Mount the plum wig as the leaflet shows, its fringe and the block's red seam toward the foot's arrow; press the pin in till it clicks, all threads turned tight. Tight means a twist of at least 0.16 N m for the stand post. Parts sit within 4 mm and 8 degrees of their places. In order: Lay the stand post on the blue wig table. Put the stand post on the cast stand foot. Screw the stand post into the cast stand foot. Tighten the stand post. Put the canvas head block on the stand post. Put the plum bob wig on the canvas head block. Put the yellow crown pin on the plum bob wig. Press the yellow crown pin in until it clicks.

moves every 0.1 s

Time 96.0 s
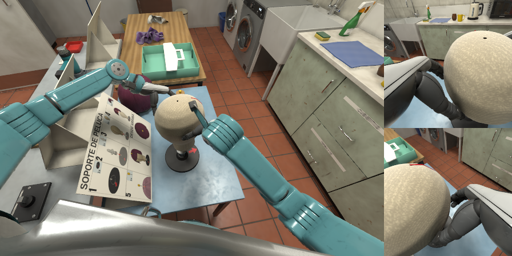C554 R501612324437574526570538561084t512499625i520599625m504596625e565602257 L477612348535581453426494433087t511504624i520401625m504404625e401568297 E510554

R493508491t504501500i501496501m500501500 L496508490
R496514495t503499500 L498514493
R499518498 L500518496499501500500t503499501
R500518500t502499500i501500500 L501518499
R500517500 L501516500t501499500i500502500m500499500
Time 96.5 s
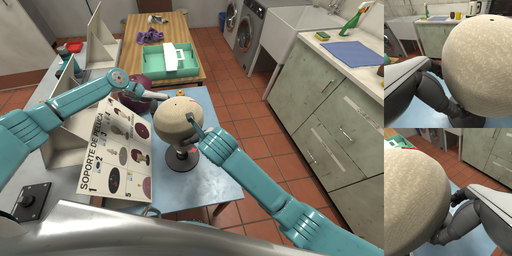C554 R500619322437573526569538561083t515499625i521596626m504596625e565604252 L476619346535581452425493434086t514504624i521402625m504404625e401571295 E510554

R500514500t501498500i500501500m500501500e504501497 L499513500i500501500
R500511499t500498500 L499511500
R500508500 L500509500
R499507500 L500507499
R499504500 L499504499i501501501
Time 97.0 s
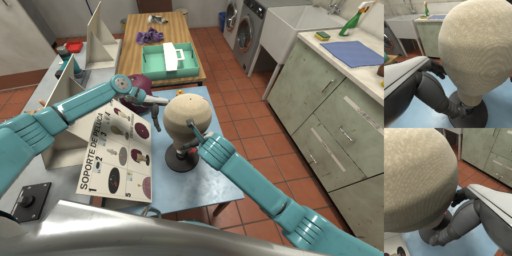C554 R500625322437573526570538561087t515496625i520600625m504597625e566605251 L476624346535581453425493434086t515503624i520401625m504403625e402573294 E510554

Ri501497501 Li501502501
L500500500i501502501
Ri502496501
R500498500 Li502501500
Ri503497501
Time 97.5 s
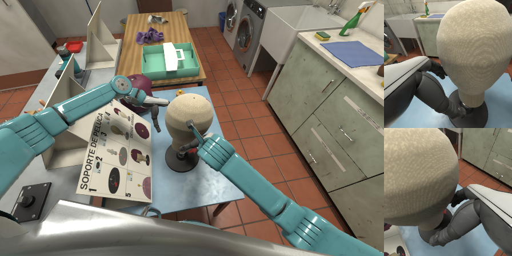C554 R500626322437573526570539560086t515496625i520597626m504597625e566605250 L476625346534581452426493434085t515503624i520404626m504403625e402574294 E510554

Li503500500
Ri503498500
hold
Ri503498500
R500498500501500500500i504498500
Li503499499
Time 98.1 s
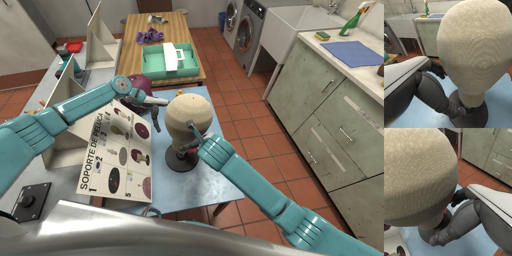C554 R500626321437573526570539560086t515496625i521597625m504597625e566605250 L476625346535581453426493433085t515503624i520404626m504403625e402574294 E510554

hold
Ri503499500
R499499501i502498500m500499500 Lt500498500i503501500m500502500
Rt500501500i500497500
R500498501t500507501i500494501m500497500 L502499500i502504500m500501500
R500498501t500515501i500489501m500495500 L502498500500500499500t500497501i500504501m500501500
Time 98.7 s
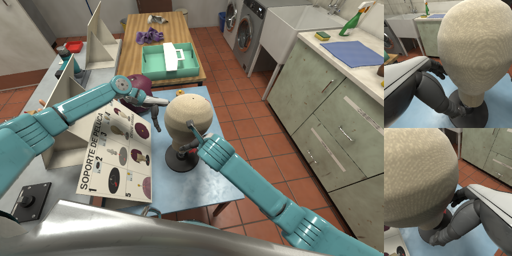C554 R500626322437573526570539560083t515498625i520596625m504596625e566605250 L476625346535581453426493433082t515501624i522404625m504405625e402574294 E510554

R500499502t501524501i500483501m500492500 Lt500493501i500506501m500502500
R500499502501500501500t501522500i501483501m500492500 L502498499499500499500t501485501i500509501m500505500
R499498501502500501500t501517498i501486499m500491499 L501498498499499499500t501477500i500515501m500508500
R499498500502500501500t499486498i502508499m500502500 L501497498499499499500t501477498i501515500m500509500
R499498500502500501500t499485499i502509499m500500501 L501498497499499500500t501476495i501518498m500511499
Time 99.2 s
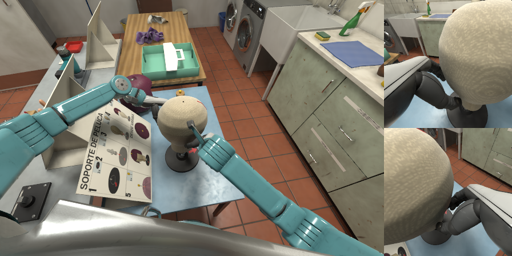C554 R500626322436572527569539560046t516522625i519579625m504586625e566605250 L476625346536580452427492432049t516480625i519419626m504412625e402573294 E510554

R499498501502500501500t499488500i503507500m500498501 L501498497498499499500t499513499i502494499m500501500
R499498501502500501500t500496500i503502500m500498500 L501498497498499499500t499515501i502492500m500502500
R498498500502500501500t500497500i503501500m500500499 L500498498498498499500t499518502i502486501m500499501
R497498500503500501500t500499500i503499500m500501500 L501497497498498499500t500504500i503494500m500503500
R497498500503500502500i504497500 L500497497498498499500t500502500i503495500m500501500
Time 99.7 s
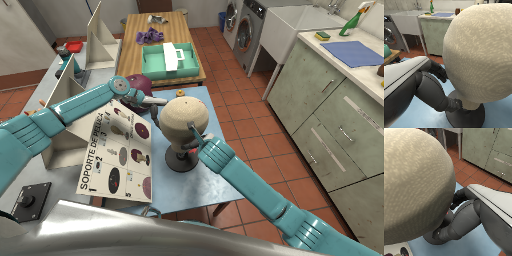C554 R499625322435570529569539560067t515507625i520592625m504586625e566606249 L475624345538578451430490429057t515488624i520416625m504417625e401573293 E510554

Rt501500500i504498500 L500497497498499499500t500498500i503496500
R498499500502500501500t500502500i502493501m500498500 L501498497498499499500i502499500
R497499500503500501500t500507500i500493501m500497499 L501498498498499499500t500493500i501504500m500502500
Rt501517499i500487501m500494499 L501498498498499499500t501485498i501511499m500505499
R497498500502499502500t502528496i501480499m500490499 L501498498498499499500t502474495i501518498m500509498
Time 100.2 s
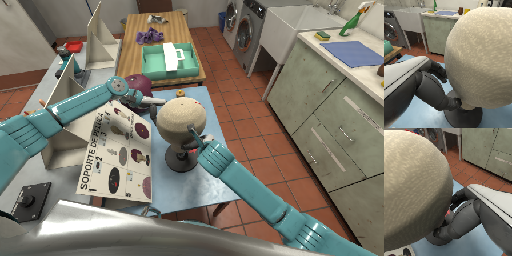C554 R498625322434568532569539561056t515514625i519586625m504583625e566606247 L474624345540576450432488427048t515482624i520418625m504419625e400573293 E510554

Rt502525495i501481498m500490499 L501498498499499499500t502476494i501517498m500510498
R498499501502500501500t503515497i501486498 L501498497499499499500t502481495i501516498m500510499
R498499501502500501500t503505499i501488499m500497500 L502498497498499499500t502491498i501511499
Rt503498501i501492500m500501501 Lt501501501i501508499m500503501
R498498501501500501500t503496501i501495500m500503501 L503499497499500499500t501507502i501503500m500499501
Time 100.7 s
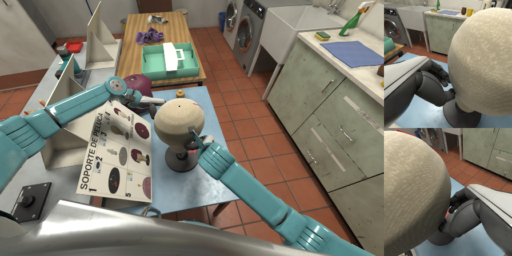C554 R498626322433567533569539561036t512526623i520578625m504574624e567607246 L474623345542575449435486425016t515462620i520432624m504432623e399573292 E510554

Rt503495501i501497500 Lt501509502i501501500m500498501
R497498501t504495501i501498500m500503500 Lt501509503i501498501m500497501
Rt504500501i501496500m500496500 Lt501509503i501496501
Rt504495501i501500500m500502500 Lt501508502i501496501m500498501
Ri501501500 Li501496501
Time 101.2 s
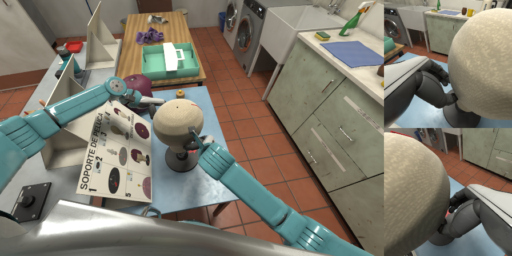C554 R498626322433566533569539561039t512522624i520577625m504575625e567607246 L474623345542575449435486425029t513473624i520431625m504428625e399573292 E510554

Rt504494500 Lt502505500m500499500
L503500497499501499500m500499500
R498499501500499500500 L502502497498500498500
R498500502499498500500i502499500 L502504497497500498500t501502501m500499500
R498503502499498500500 L502507498498500498500t501502501i502498500
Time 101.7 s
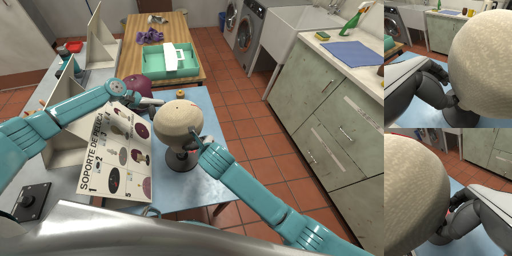C554 R498626322433567532569539561047t513517624i519580625m504579625e567606246 L473624344544573448436485425035t514477624i519428625m504427625e399574292 E510554

R498507501 L503509498
R498510501t502498501 L504511497
R498511501e502500500 L504511497
R498509501 L503510498
R498508501 L503509498
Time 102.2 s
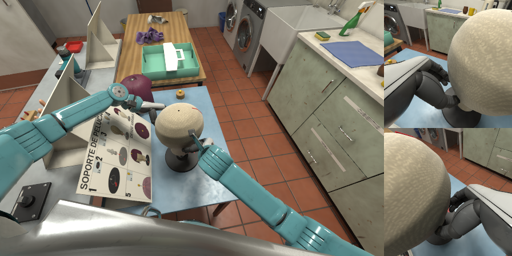C554 R498631322433567531569540561049t514515624i519580625m504579625e567607245 L473630344544573448436485425037t514479624i520427625m504427625e401576291 E510554

R498507501 L504508498
R498506501 L504507498
R498505502 L503506498
R498504502 L503505498
R498502501
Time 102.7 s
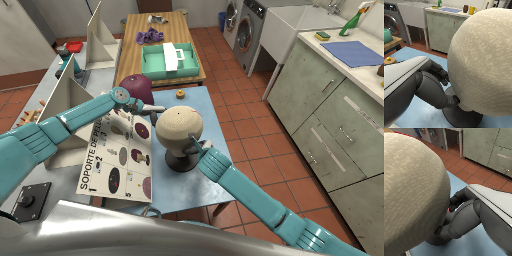C554 R498635322433567531568540561050t514515625i520580625m504579625e567607245 L473634345545573448436486425037t515479624i520428625m504427625e403578291 E510554

hold
hold
R499500501 L503501498
R504499497t501499500i501501500m500502500 L499500502t501502500i501497501m500498500
R509497492t500495500i501505500m500506500 L494498506t501508500i501491501m500492500
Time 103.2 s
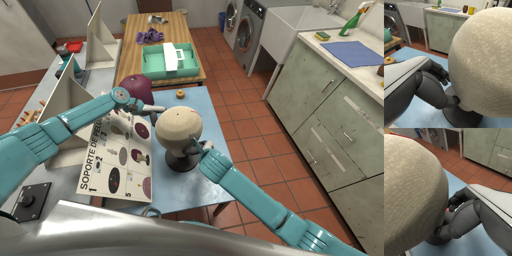C554 R499635321433567532568540562051t515514625i521580625m504580625e568607244 L473634345545573448435486425039t515480625i521426626m504426625e403578291 E510554

R515489487t500491500i501509500m500509500 L488489512t500514500i500486500m500486500
R516478485t500491500i500509500m500509500e517498495 L484480514t500515500i500486500m500486500e495486507
R513463489e511496504 L486467512t500510500m500491500
R508453494t500500499i500499500m500500501e503495513 L492457507t500500499i500501500m500501500
R512449500500498498500t501509500i500493500m500495500e503492520 L500451504500499500500t500497500
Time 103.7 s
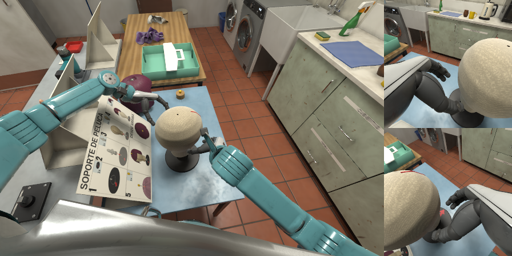C554 R506618316433567532568539562067t515506624i521588625m504588626e574606243 L467619350545573448435486425065t515493624i521413626m504413625e400571294 E510554

R520453506501495496500t500501500i500498500m500498500e510489523 L508451503501497499500
R533466514502491494500t500505500i500497500m500498499e525485520 L519456503501495499500
R543479520502488492500t500499500i500501500m500499500e538481515 L529462502502493498500t500499500
R548486523503486491500i500499500 L538467502502491497500
R549489523504486491500t500499500 L542470502503489497500
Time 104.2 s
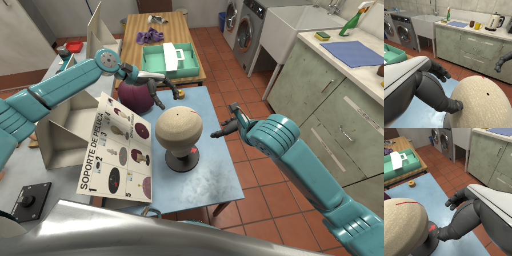C554 R525604324437574522559528576060t515510625i521584625m504585625e588598252 L481598352552573456444490417060t515491624i521416626m504415625e397564296 E510554

R549490523504486491500 L544473501503489497500
R549490524503486491500 L544473501503489497500
R549490524503487491500 L544473501503489497500
R549490524504487491500 L544473501503489497500
R549490523504486491500 L545473501503489496500
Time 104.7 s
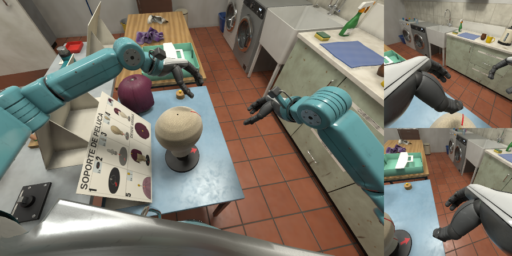C554 R551600336445583512542514590060t515510624i521584625m504584625e606585253 L505584353563572471461497408060t515491624i521416626m504415625e404561302 E510554

R548490523504486491500 L545474501503489497500
R548490523504487491500 L544474501503489497500
R548490523504487491500 L544474501503489497500
R549490523504486490500 L545474501503489497500
R549490523504486490500 L545474502504489497500e541494513
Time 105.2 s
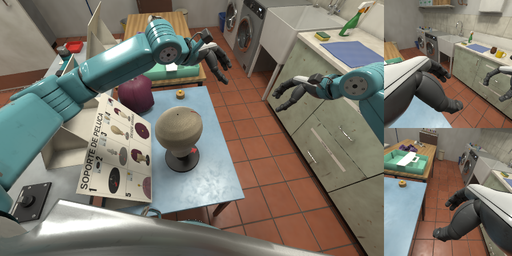C554 R577595348458590506519503598060t515510624i521584625m504584625e615574255 L528570355570570488480504402060t515491624i521416626m504415625e422560310 E510554

R548491523504486491500 L545474502504489497500e544492511
R548491523503487491500 L544474501503488497500e547491508
R548491523504487490500 L544474500503489497500e548490505
R547491522504486490500 L543475501503489497500e548487503
R543492521503487491500 L539478501503490498500
